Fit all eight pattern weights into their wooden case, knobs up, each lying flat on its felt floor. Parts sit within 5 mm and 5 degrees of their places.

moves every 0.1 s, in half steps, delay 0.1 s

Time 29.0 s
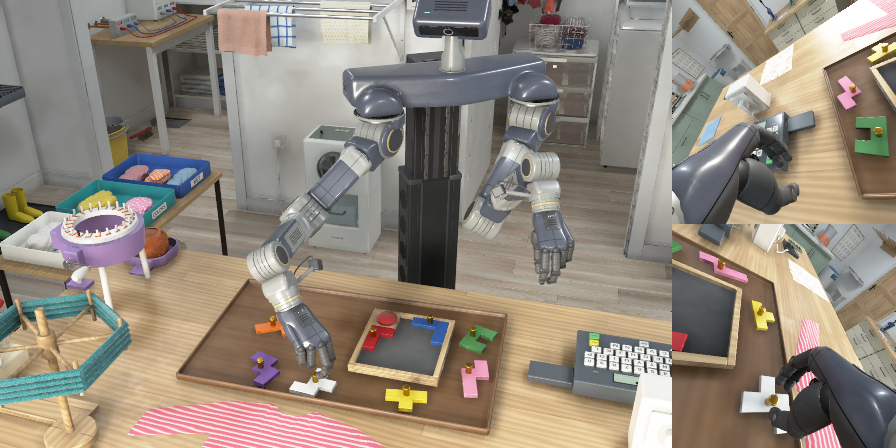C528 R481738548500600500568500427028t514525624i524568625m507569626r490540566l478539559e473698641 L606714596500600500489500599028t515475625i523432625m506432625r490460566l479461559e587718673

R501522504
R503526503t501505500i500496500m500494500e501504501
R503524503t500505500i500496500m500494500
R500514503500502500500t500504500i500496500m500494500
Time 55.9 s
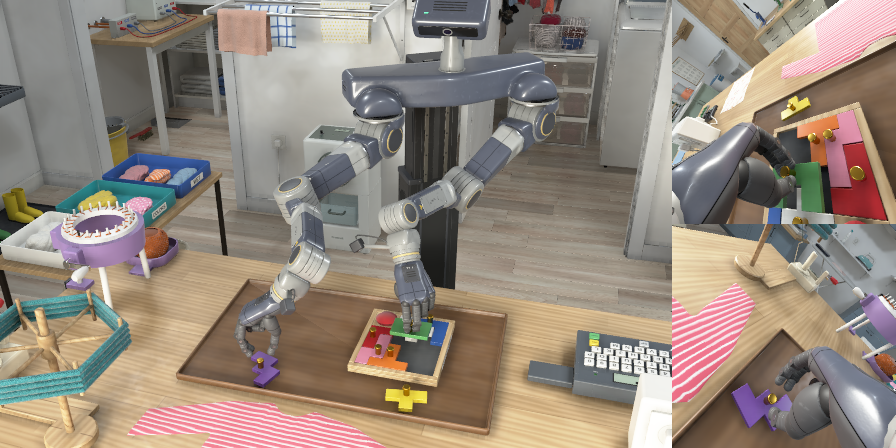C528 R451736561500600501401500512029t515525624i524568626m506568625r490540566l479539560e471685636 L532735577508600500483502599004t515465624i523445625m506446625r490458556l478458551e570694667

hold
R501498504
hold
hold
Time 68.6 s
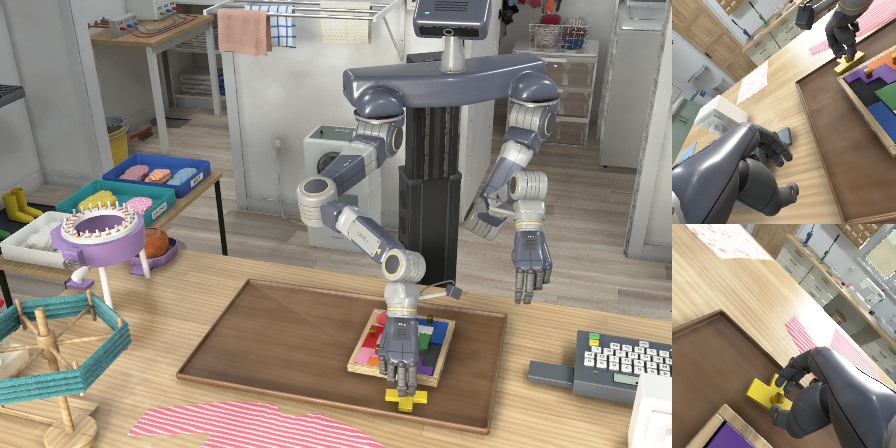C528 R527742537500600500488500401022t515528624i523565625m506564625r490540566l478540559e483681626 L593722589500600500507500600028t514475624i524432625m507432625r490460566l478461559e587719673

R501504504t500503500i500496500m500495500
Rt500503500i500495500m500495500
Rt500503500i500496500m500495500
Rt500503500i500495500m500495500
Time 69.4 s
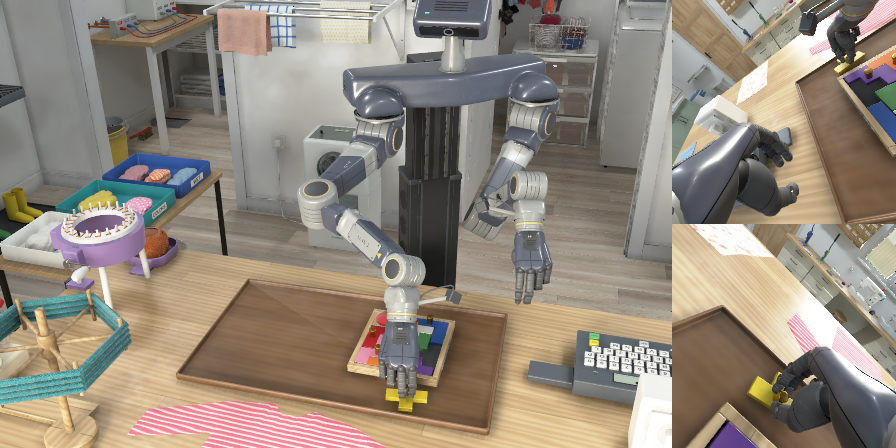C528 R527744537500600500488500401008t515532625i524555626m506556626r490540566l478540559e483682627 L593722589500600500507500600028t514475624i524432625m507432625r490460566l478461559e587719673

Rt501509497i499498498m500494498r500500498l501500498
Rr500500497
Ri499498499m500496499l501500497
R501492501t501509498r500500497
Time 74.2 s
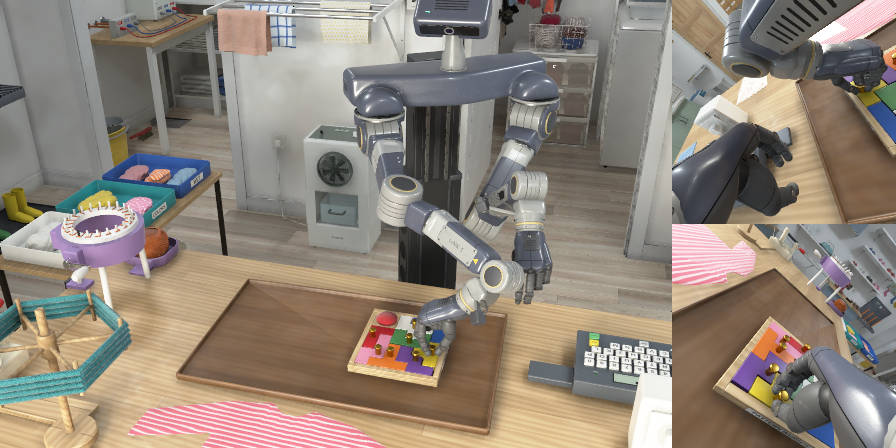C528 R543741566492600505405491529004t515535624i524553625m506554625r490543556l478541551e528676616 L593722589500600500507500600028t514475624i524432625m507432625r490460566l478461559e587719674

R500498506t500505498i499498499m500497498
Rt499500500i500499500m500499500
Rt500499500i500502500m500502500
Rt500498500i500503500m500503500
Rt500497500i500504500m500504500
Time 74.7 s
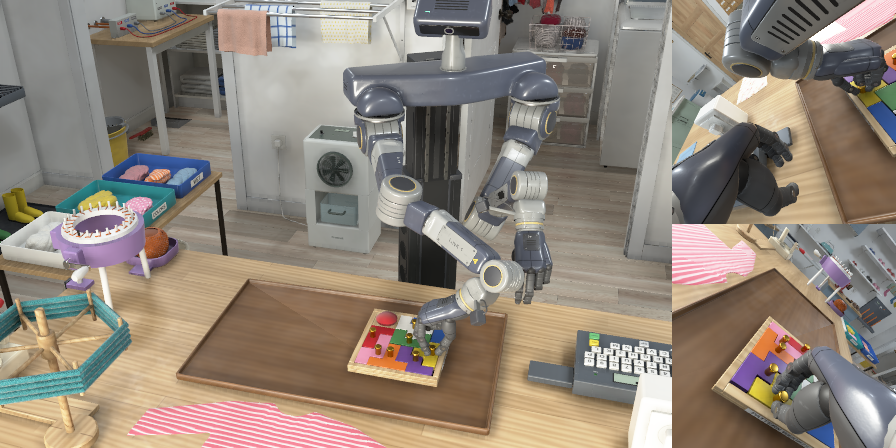C528 R543741566492600505405491529007t515533624i524555625m506556625r490543556l478541551e528676616 L593722589500600500507500600028t514475624i524432625m507432625r490460566l478461559e587719674

Rt500492500i500511500m500511500r500499502l500499502
Rt500492500i500512500m500511500r500497503l500499504
Rt500495500r500498506l500499503
Rr500499504l501499505
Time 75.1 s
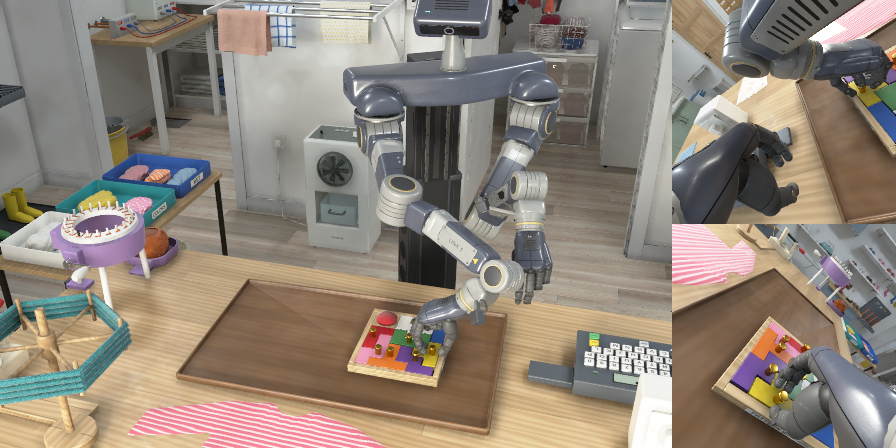C528 R543741566492600505405491529025t515526624i524566625m506566625r490541558l478540554e528676616 L593722589500600500507500600028t514475624i524432625m507432625r490460566l478461559e587719674

hold
R500488503r500500502l501499504
R500470503r500500502
R497456503500498500500r500500502
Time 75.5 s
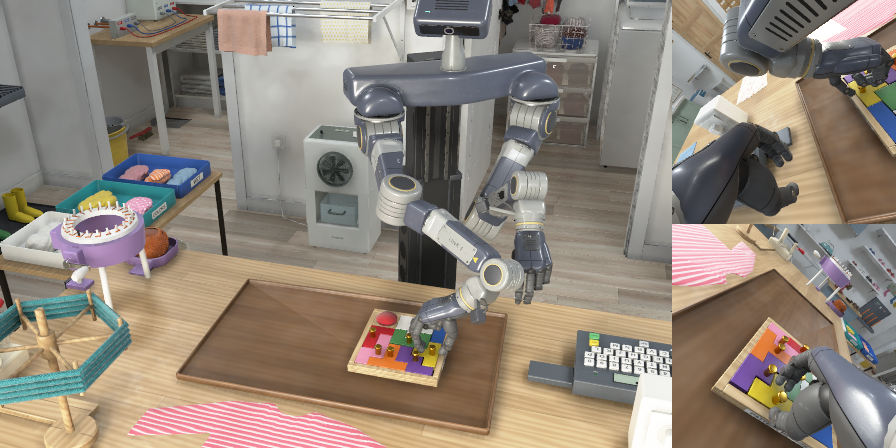C528 R543740566492600505405491529028t515525624i524568625m506568625r490540563l479539558e527676616 L593722589500600500507500600028t514475624i524432625m507432625r490460566l478461559e587719674

R489454503500492500500r500500502l500500501
R472464501499484499500r500500502e450472497
R455476498497476497500r500500502e433472497 L500498503
R436480497499472496500e415474504
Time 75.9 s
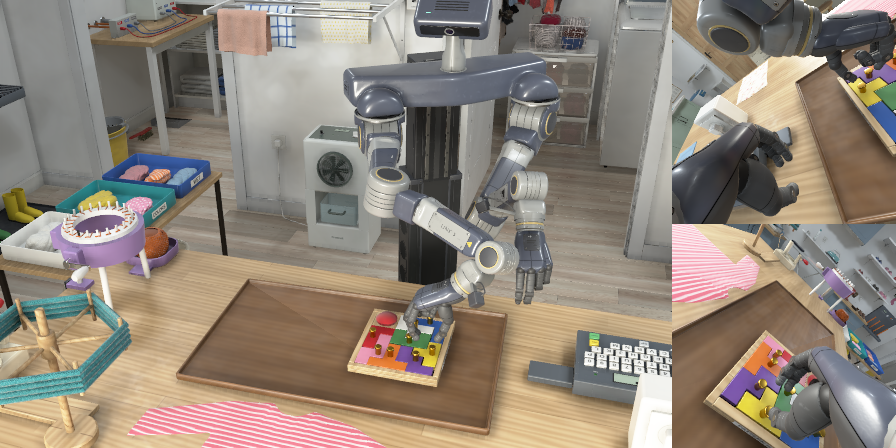C528 R538731565492600504402492521028t515525624i524568625m506568625r490540565l478539559e520670615 L593722589500600500507500600028t514475624i524432625m507432625r490460566l478461559e587719674

R424476496499470496500e405474512
R418462496497468494500e404464519
R418444493498466493500
R422438494500468494500
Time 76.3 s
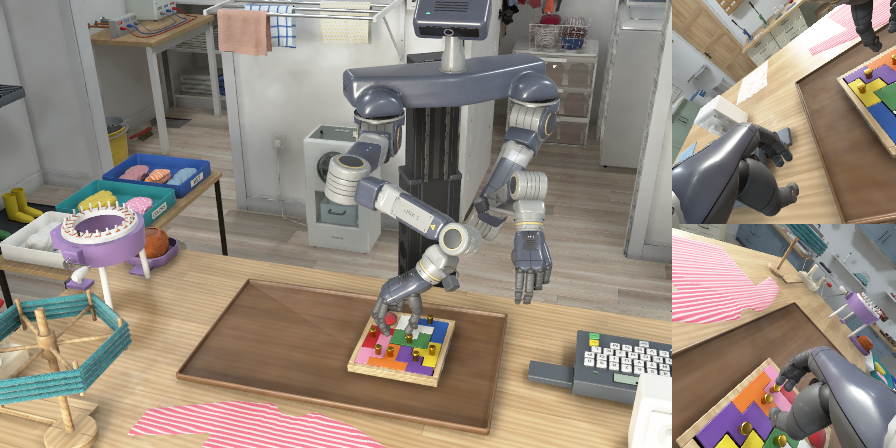C528 R522725564496600501400496497028t515525624i524568625m506568625r490540566l479539560e500663617 L593722588500600500507500600028t514475624i524432625m507432625r490460566l478461559e587719673

R429442496499470496500
R442452497500474497500
R458464498500478497500e460472528
R474476498500486497500
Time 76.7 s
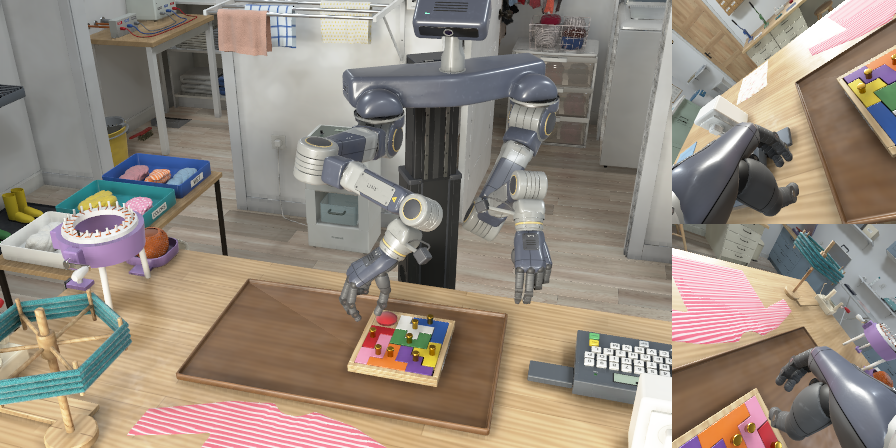C528 R507714562499600500403499476028t515525624i524568625m506568625r490540566l479539560e482655626 L593722589500600500507500600028t514475624i524432625m507432625r490460566l478461559e587719673

R489486500499492499500
R496494501
R500496503
hold
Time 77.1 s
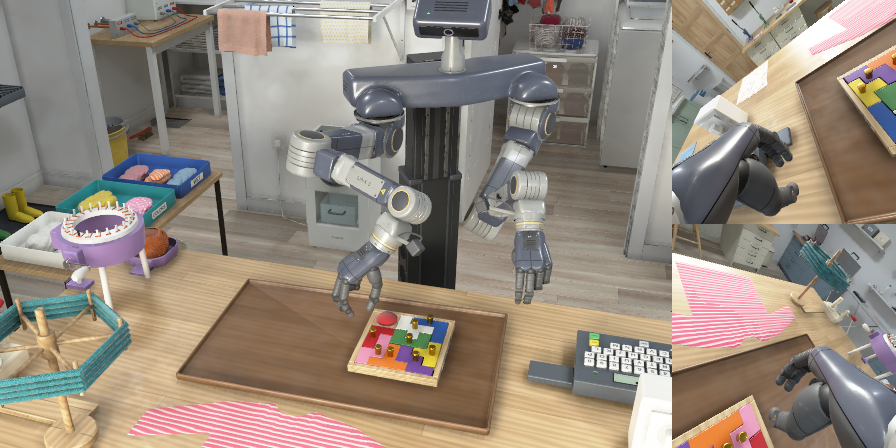C528 R504711562500600500405500470028t515525624i524568625m506568625r490540566l479539560e478652629 L593722589500600500507500600028t514475624i524432625m507432625r490460566l478461559e587719673

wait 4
R503500503
hold
R501498501
hold
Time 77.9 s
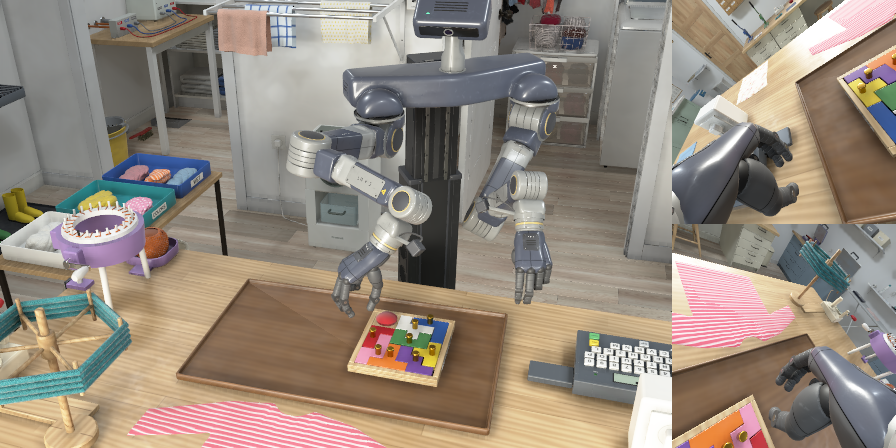C528 R504711562500600500404500470028t515525624i524568625m506568625r490540566l479539560e478652629 L593722589500600500507500600028t514475624i524432625m507432625r490460566l478461559e587719673

hold
hold
hold
hold
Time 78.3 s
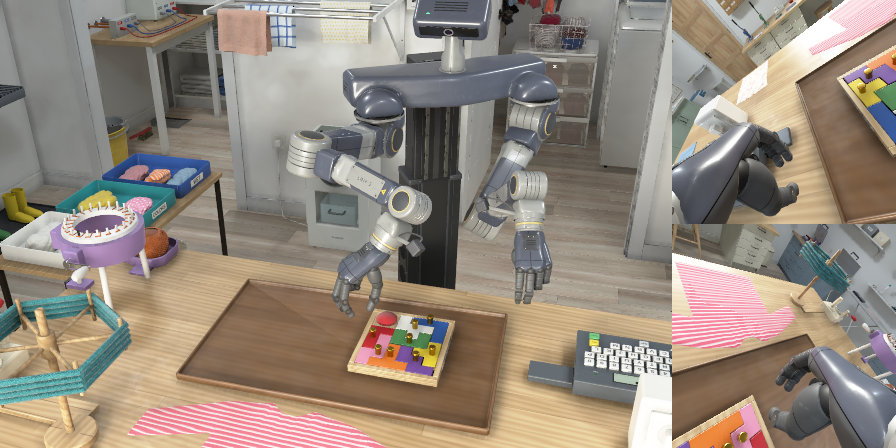C528 R504711562500600500405500470028t515525624i524568625m506568625r490540566l479539560e478652629 L593722589500600500507500600028t514475624i524432625m507432625r490460566l478461559e587719673

hold
hold
hold
hold
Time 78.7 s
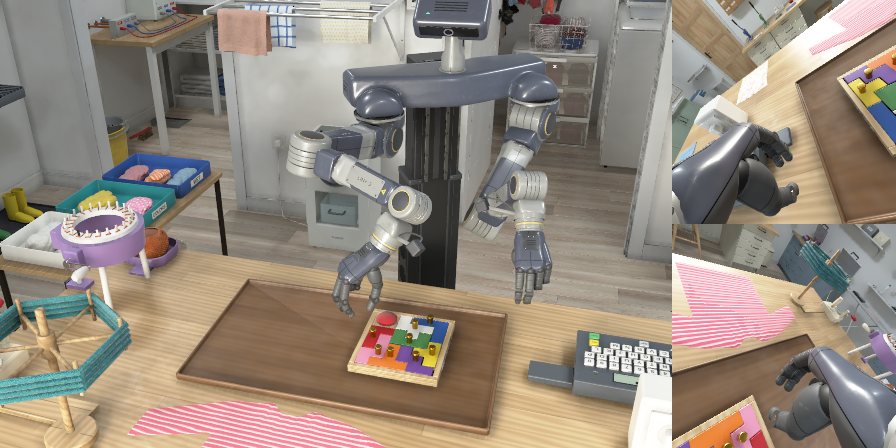C528 R504711562500600500405500470028t515525624i524568625m506568625r490540566l479539560e478652629 L593722589500600500507500600028t514475624i524432625m507432625r490460566l478461559e587719673

done
